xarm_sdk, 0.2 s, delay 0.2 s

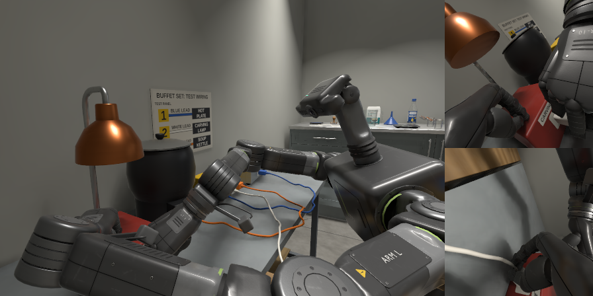R 640 190 45, 44 -25 -86, 50 87 1, 3, tips 18 34 124, 24 52 126, 9 52 125, -10 40 63, -21 39 56. L 736 196 93, 15 -48 -86, -25 82 -51, 0, tips 15 -48 122, 26 -46 124, 7 -51 125, -9 -41 59, -21 -40 54. Base. Camera 472 641 379, 7 -98 -17, -100 -7 -2
right.set_servo_cartesian([640.2, 189.7, 45.3, 179.6, 30.2, 149.8])
right.set_gripper_position(29)
right.move_thumb(18.2, 34.1, 124.5)
right.move_index(23.8, 52.3, 125.9)
right.move_middle(9.0, 52.4, 124.9)
right.move_ring(-9.9, 40.0, 62.5)
right.move_little(-20.8, 39.2, 55.9)
left.set_servo_cartesian([736.0, 196.5, 93.4, -149.5, 0.2, -162.7])
left.set_gripper_position(0)
left.move_thumb(15.4, -48.3, 121.6)
left.move_index(25.6, -45.8, 123.9)
left.move_middle(7.0, -51.5, 125.4)
left.move_ring(-9.4, -40.9, 59.5)
left.move_little(-21.3, -40.4, 53.9)
base.move(0.0, 0.0, 0.0)

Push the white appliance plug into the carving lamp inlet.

right.set_servo_cartesian([641.8, 187.6, 43.3, 180.0, 30.6, 149.5])
right.set_gripper_position(0)
right.move_thumb(19.1, 66.2, 109.8)
right.move_index(20.0, 35.9, 118.5)
right.move_middle(5.1, 36.5, 117.0)
right.move_ring(-9.9, 40.0, 58.5)
right.move_little(-20.8, 39.7, 52.6)
left.set_servo_cartesian([737.2, 194.2, 85.4, -150.0, -0.1, -162.8])
left.move_thumb(16.4, -46.9, 122.1)
left.move_index(22.4, -45.4, 124.2)
left.move_middle(5.7, -44.6, 123.8)
left.move_ring(-10.1, -42.1, 58.8)
left.move_little(-21.6, -41.2, 53.7)
base.move(0.2, -0.2, -0.1)
